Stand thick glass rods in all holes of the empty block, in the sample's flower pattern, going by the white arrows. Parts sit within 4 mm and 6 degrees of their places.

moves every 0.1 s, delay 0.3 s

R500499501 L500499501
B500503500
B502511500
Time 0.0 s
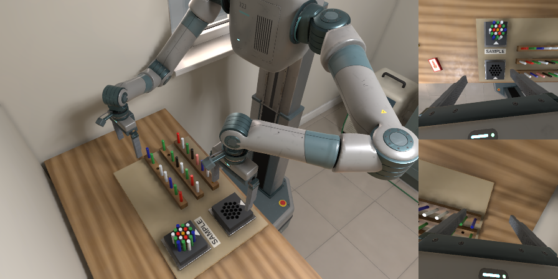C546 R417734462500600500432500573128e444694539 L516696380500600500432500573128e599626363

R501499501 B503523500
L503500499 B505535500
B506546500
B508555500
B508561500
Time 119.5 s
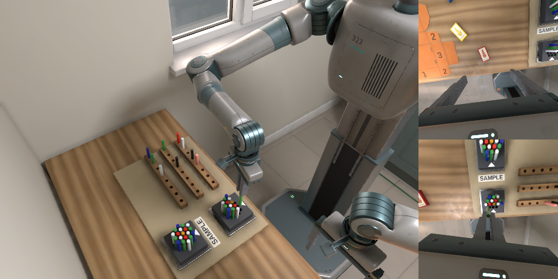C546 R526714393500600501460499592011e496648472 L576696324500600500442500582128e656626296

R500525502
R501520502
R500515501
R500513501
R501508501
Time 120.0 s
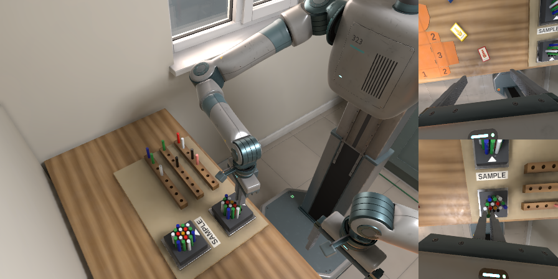C546 R526728393500600501460499592011e498655473 L576696324500600500442500582128e656626296

R501504501
hold
hold
hold
R500499502500500500515
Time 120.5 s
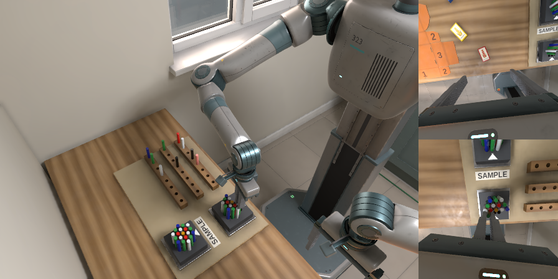C546 R526733393500600501461499592011e500657473 L576696324500600500442500582128e656626296

hold
hold
hold
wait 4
R500498501
R497493503
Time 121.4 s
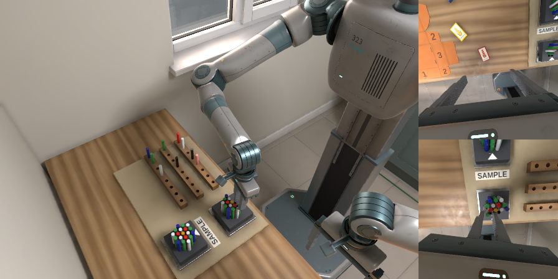C546 R526733393500600501461499592026e500658473 L576696324500600500442500582128e656626296

R491489507
R478488515
R464491524
R452494532
R445497537e486485541
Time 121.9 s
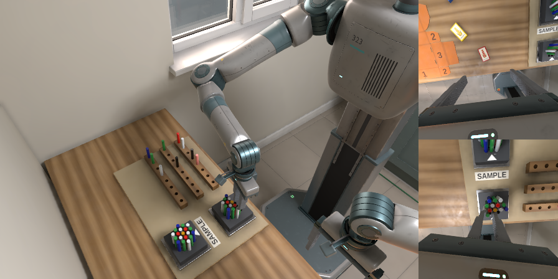C546 R525731394500600501461499592026e499657474 L576696324500600500442500582128e656626296

R442499539e488485541
R441499538e490485539
R442499538e493487537
R442499538e494487534
R442499538
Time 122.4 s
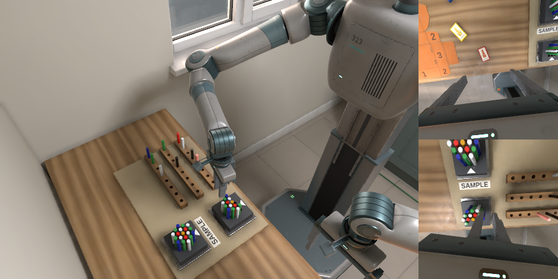C546 R506729405500600501461499592026e494651489 L576696324500600500442500582128e656626296

R441499538
R442499537
R442499538
R443499537
R445499536
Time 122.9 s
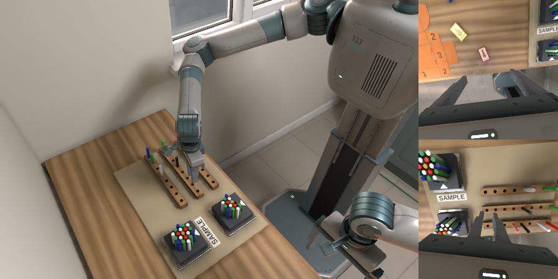C546 R482729420501600501460500592026e491646504 L576696324500600500442500582128e656626296

R450504532e499494507
R458509527
R471517519
R484521511
R495520505
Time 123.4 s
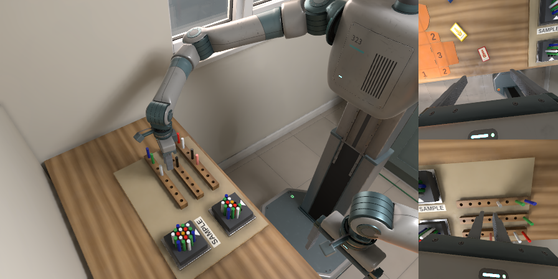C546 R458729435501600501460500592026e491643512 L576695324500600500442500582128e656626296

R499515502
R501508501
hold
R501500500
hold
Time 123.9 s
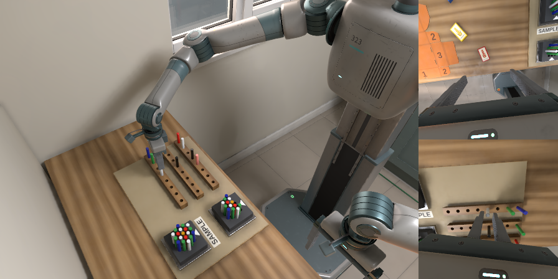C546 R450737440501600501460499592026e492645511 L576696324500600500442500582128e656626296

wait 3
R502499500
hold
hold
R501499500
hold
hold
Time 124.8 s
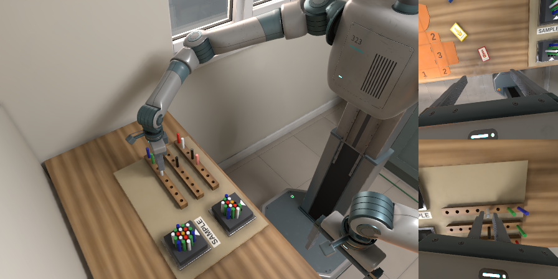C546 R450738440500600501460499592026e492646510 L576696324500600500442500582128e656626296

R501498500500500500474
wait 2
R501499501
R501494501
R501486501
R501471501
R501455501
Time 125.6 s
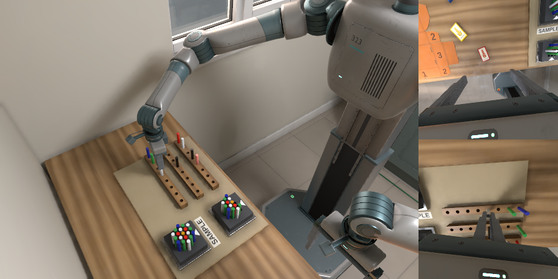C546 R451738440500600501460499592011e492646510 L576696324500600500442500582128e656626296

R506442499e493474507
R513436494e493471506
R527442485e494475501
R541456477
R554473469
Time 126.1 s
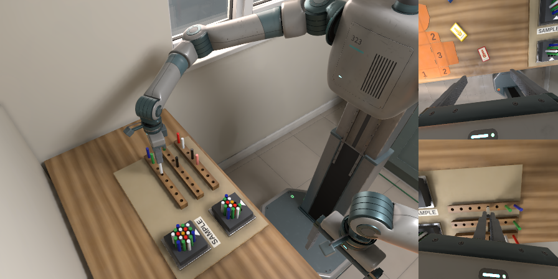C546 R451726440500600501461499592011e490641513 L576696324500600500442500582128e656626296

R561487465
R564495463
R564499464
R564499463e500508468
R565499464e501508464
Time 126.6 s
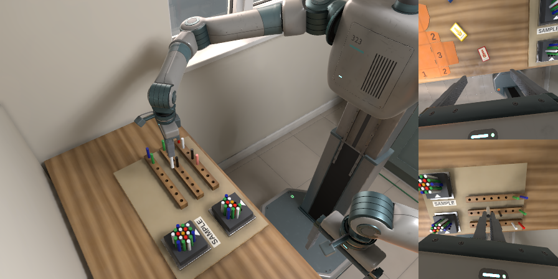C546 R467709430500600501461499592011e489634512 L576695324500600500442500582128e656626296

R565499464e502508460
R565499464
R563499464
R561499465
R556500468
